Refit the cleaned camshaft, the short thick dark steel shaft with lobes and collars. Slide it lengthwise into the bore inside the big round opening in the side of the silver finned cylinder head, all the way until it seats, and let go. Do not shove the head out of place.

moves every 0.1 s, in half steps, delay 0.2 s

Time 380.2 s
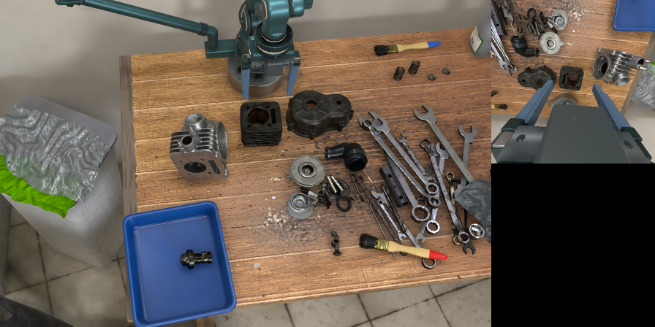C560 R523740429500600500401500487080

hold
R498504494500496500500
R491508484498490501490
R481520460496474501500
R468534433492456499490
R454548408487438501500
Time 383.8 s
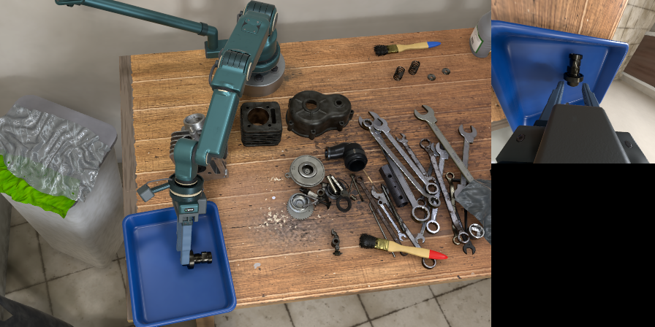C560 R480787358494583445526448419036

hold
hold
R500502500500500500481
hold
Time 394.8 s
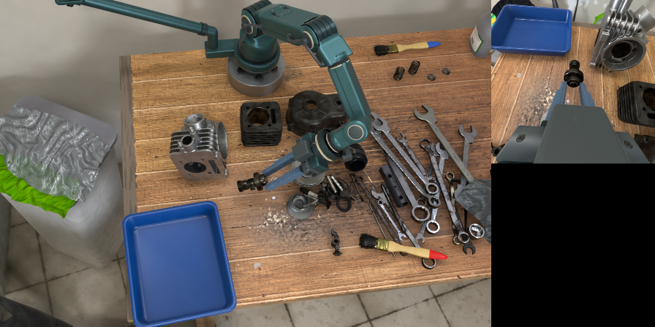C560 R524777398430571489484500599025

R479480585500520506500
R477484574500518506500
R476488558500514506500
R482492540501510504500
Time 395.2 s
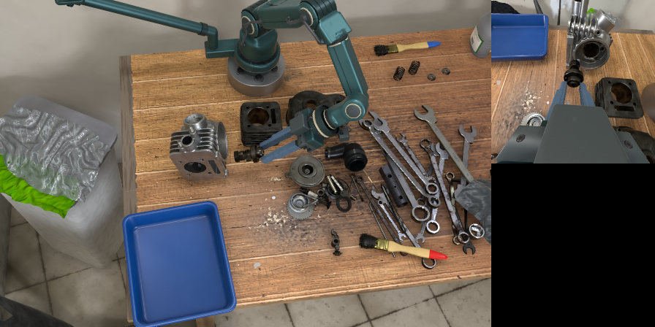C560 R522773415428570497496501600025

R487494525
hold
hold
hold
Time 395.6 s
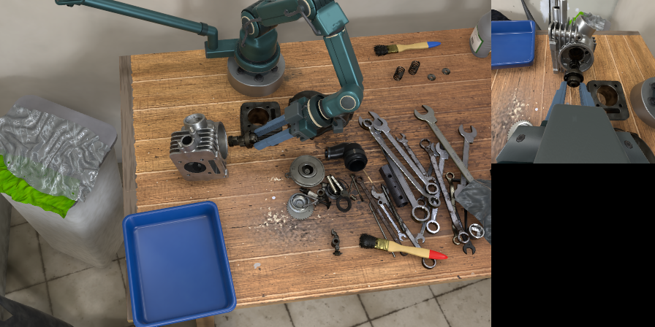C560 R519771422427568501501500600025

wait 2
R497500500
R490502501
R480504501500502503500
R469506504
R463506503
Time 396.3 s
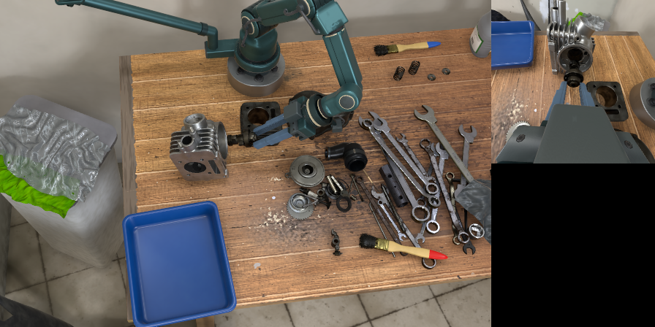C560 R518772422427568501501500600025

R459508504
R457508503
R459510501
R460508500500500497500
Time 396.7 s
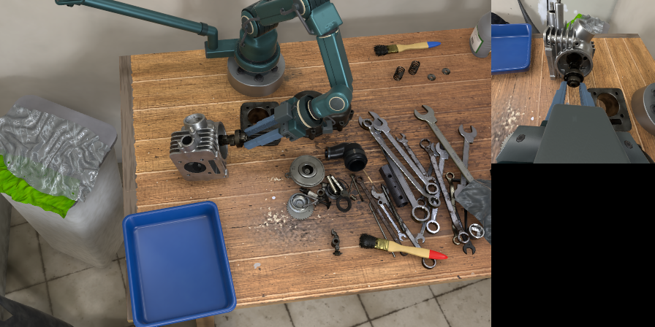C560 R513773422426567501502500600025

R464508502500502494500
R467506502501500492500
R473504502499500490500
R477502501499500490500
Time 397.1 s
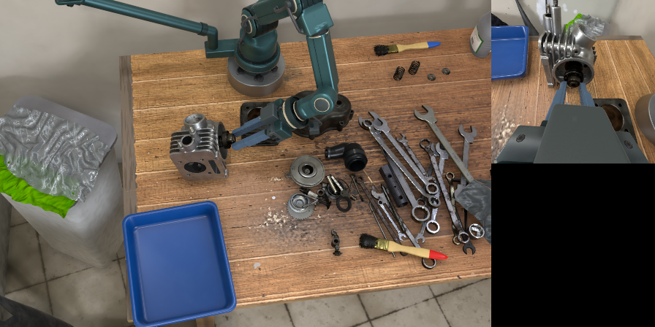C560 R506774422427569502502500600025

R482502500499500493500
R487502501
R492502499
R497500500500500500500
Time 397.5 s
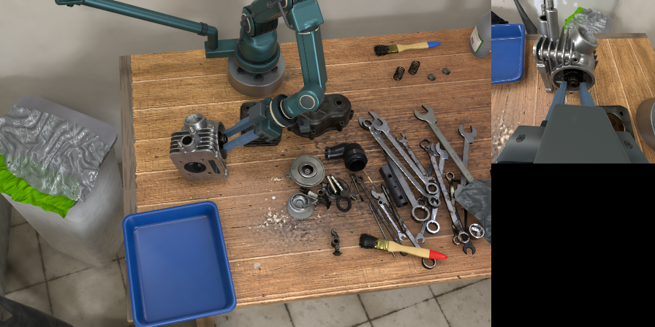C560 R502775423431572502503500600025

hold
hold
hold
hold
hold
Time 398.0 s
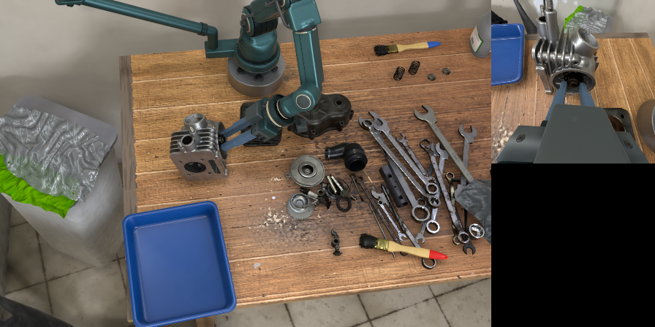C560 R501776423432573502503500600025

R497500500500500503500
R497500500501498504500
R496502498500498506500
R496502498
R494502500
R494500500
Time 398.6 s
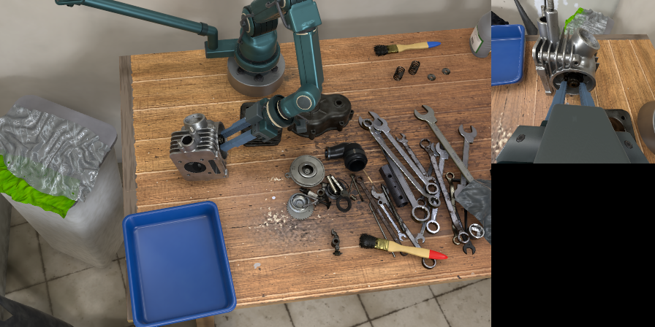C560 R500776423431572501502500600025

R494498500
R494498500
R494498500500500503500
R494500500500500506500
